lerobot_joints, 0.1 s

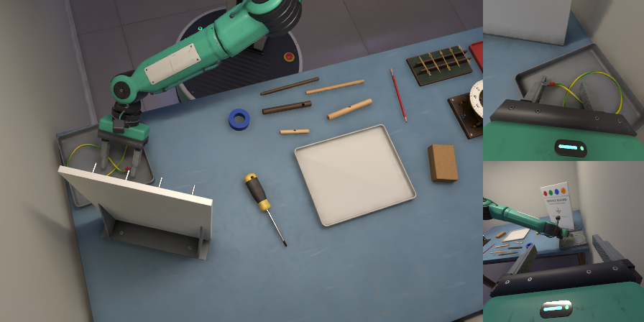R joints -15 23 43 125 -82 74 -46, 438 -403 305, 74 65 -18, 66 -75 -4, 110. L joints 70 -11 -118 43 -143 50 97, 772 -101 31, 73 4 -69, 6 -100 0, 66. Torso joints 740. Camera 1024 225 1039, -34 -4 -94, -31 95 7
{"right_j1.pos": -14.7, "right_j2.pos": 23.1, "right_j3.pos": 42.7, "right_j4.pos": 125.4, "right_j5.pos": -82.3, "right_j6.pos": 73.8, "right_j7.pos": -46.4, "right_grip.pos": 100, "left_j1.pos": 70.5, "left_j2.pos": -11.3, "left_j3.pos": -118.2, "left_j4.pos": 43.3, "left_j5.pos": -143.2, "left_j6.pos": 49.7, "left_j7.pos": 96.6, "left_grip.pos": 60, "t1.pos": 740.5}

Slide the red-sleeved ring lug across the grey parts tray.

{"right_j1.pos": -14.7, "right_j2.pos": 23.1, "right_j3.pos": 42.7, "right_j4.pos": 125.4, "right_j5.pos": -82.3, "right_j6.pos": 73.8, "right_j7.pos": -46.4, "right_grip.pos": 100, "left_j1.pos": 70.8, "left_j2.pos": -11.0, "left_j3.pos": -118.1, "left_j4.pos": 44.0, "left_j5.pos": -143.2, "left_j6.pos": 50.0, "left_j7.pos": 96.7, "left_grip.pos": 60, "t1.pos": 740.5}
